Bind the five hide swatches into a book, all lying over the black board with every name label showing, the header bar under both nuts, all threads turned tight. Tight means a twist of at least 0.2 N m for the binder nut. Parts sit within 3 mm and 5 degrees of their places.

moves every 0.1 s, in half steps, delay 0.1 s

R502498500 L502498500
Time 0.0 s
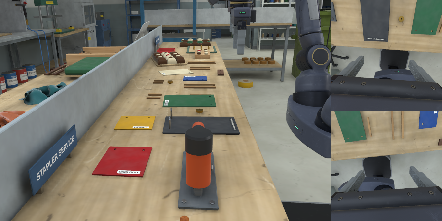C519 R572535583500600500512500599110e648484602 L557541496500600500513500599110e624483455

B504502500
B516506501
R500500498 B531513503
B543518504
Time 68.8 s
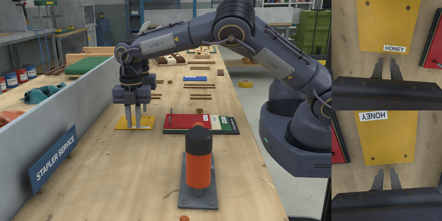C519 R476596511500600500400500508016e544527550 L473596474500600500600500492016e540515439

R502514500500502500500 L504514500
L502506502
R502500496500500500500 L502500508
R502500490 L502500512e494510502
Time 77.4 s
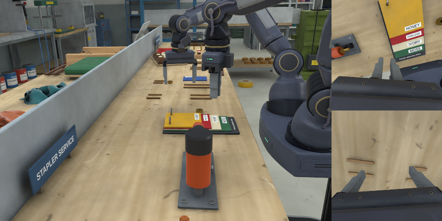C519 R514581559500600500400500496106e584497587 L534566460500600500547500588016e599483422

R534498634502578498500 L509472454500522500500
R534498634502578498500 L511472454500522500500
R534498634500576500500 L509472454498522500500
R536498632500576502500 L509472454498522500500
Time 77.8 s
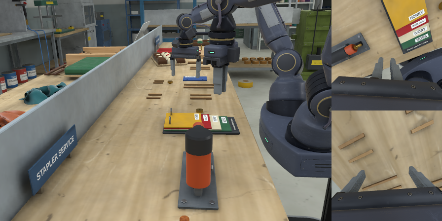C519 R523581590500600500417500555106e597494590 L536560449500600501562499579016e607484419

R536498636500578500500 L509472454500522500500
R536500636502578500500 L511470454500522500500
R534500632502576500500 L509472454500522500500
R534500632500578500500 L509472454500522500500
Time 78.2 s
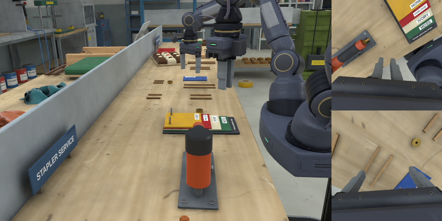C519 R531581617500600500458500591106e600494593 L537554440500600500573500568016e612484418

R534506630500576500500e492526532 L509474454500522500500
R527528602502560500500e488530534 L508478464498518500500
R519550566502538500500 L508484476498512500500
R508552530500518500500 L504492488
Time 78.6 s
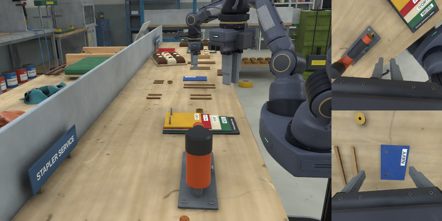C519 R537585640500600500505500600106e598500600 L538549432500600500582500557016e615485418

R504542510
R502524500
R502508498502500500500
hold
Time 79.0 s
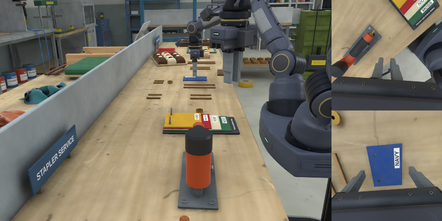C519 R538593643500600500510500599106e596502602 L539549431500600500583500556016e616485418

hold
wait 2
R502498496 L502500496
L502502496
R500498496
